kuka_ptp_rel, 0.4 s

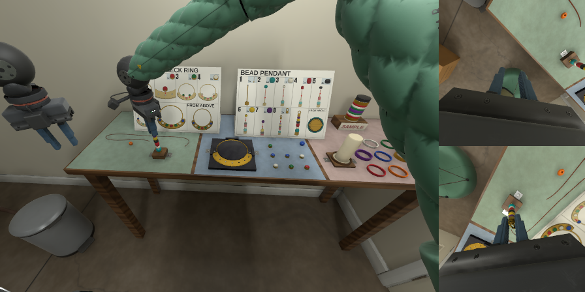R joints 125 -9 -118 93 -52 60 120, 609 321 125, 0 1 -100, 61 79 1, 14. L joints -15 81 38 135 99 -112 76, 453 501 180, 0 0 -100, 56 -83 0, 30. Torso joints 501. Head 7 41. Camera 143 17 488, 75 9 -66, 12 -99 0

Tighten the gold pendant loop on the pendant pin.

R: PTP_REL {A1 4.79, A2 -2.85, A3 -4.72, A4 -0.08, A5 7.53, A6 -3.92, A7 27.70}
R: GRIP(25.0)
L: PTP_REL {A1 0.01, A2 0.19, A3 -0.08, A4 -0.04, A5 0.08, A6 0.12, A7 0.06}
